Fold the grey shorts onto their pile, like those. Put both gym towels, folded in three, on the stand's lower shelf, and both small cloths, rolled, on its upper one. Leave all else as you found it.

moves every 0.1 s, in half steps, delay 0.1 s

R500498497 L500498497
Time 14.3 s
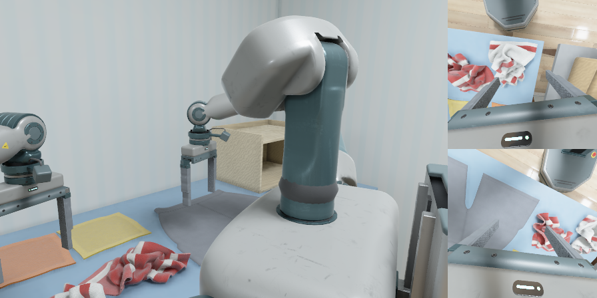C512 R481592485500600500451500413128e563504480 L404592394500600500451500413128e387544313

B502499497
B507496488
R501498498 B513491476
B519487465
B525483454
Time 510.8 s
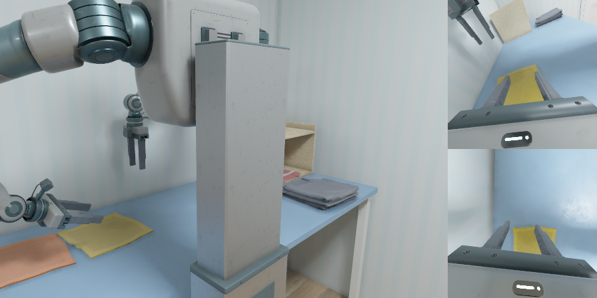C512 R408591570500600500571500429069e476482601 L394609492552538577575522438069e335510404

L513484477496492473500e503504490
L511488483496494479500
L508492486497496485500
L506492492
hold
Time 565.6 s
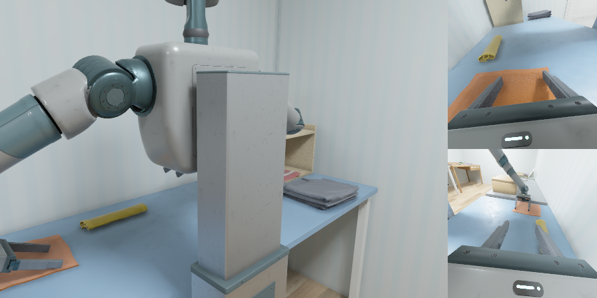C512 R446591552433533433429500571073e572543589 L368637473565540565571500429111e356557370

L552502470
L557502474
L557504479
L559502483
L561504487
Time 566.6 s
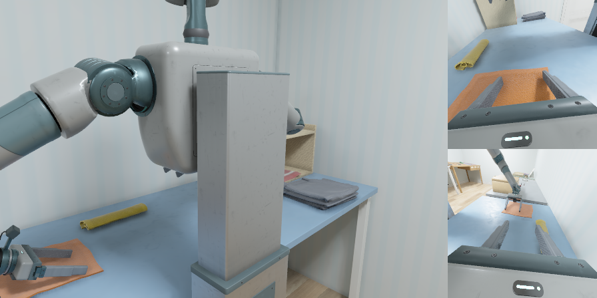C512 R446591552433533433429500571073e572543589 L390637467565540565571500429111e360554361

L559504519
L557502522
L555502524
L554502525
L553504527
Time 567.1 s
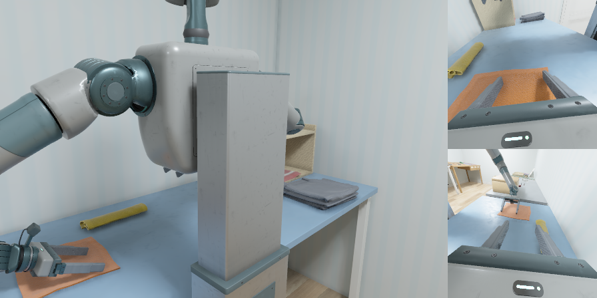C512 R446591552433533433429500571073e572543589 L401637471565540565571500429111e361557361

L553502530
L551502533
L549502534
L548502536
L547502537
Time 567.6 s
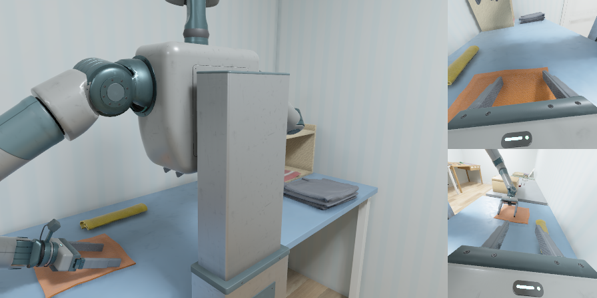C512 R446591552433533433429500571073e572543589 L411637477565540565571500429111e362561364

L546502539
L546502539
L546502539
L544504538
L543502539
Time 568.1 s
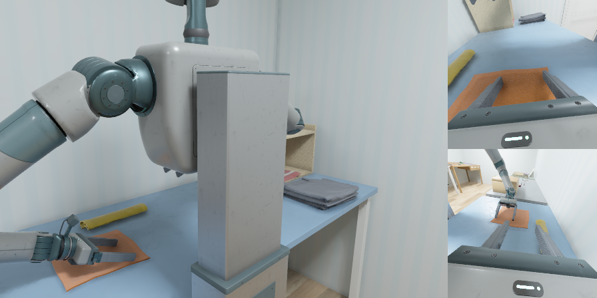C512 R446591552433533433429500571073e572543589 L420637485565540565571500429111e362566370

L543502539
L544502541
L544502541
L544502541
L543502539
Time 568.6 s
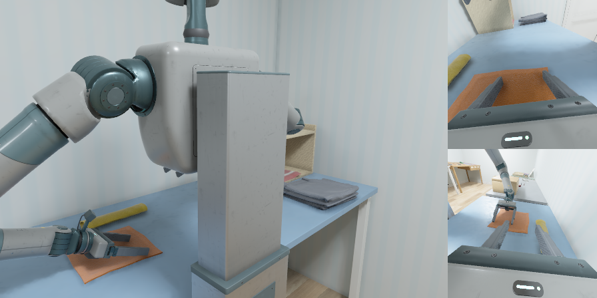C512 R446591552433533433429500571073e572543589 L429637493565540565571500429111e361570379

R501498498 L543502539
L543504539
L536504532
L522504520
L511502509
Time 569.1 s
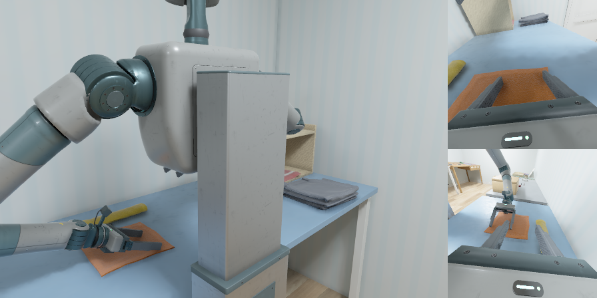C512 R446591552433533433429500571073e572543589 L437637502565540565571500429111e359574389

hold
hold
hold
L495478491499500502494
L485456483
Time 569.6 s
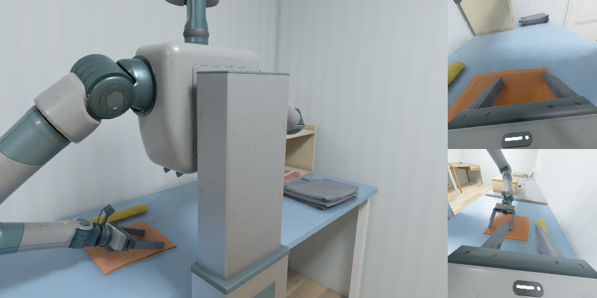C512 R446591552433533433429500571073e572543589 L438637503565540565571500429111e358574391

L472438475
L464436468501500498494
L457438463
L456440462501500498494
L456440462503500500500
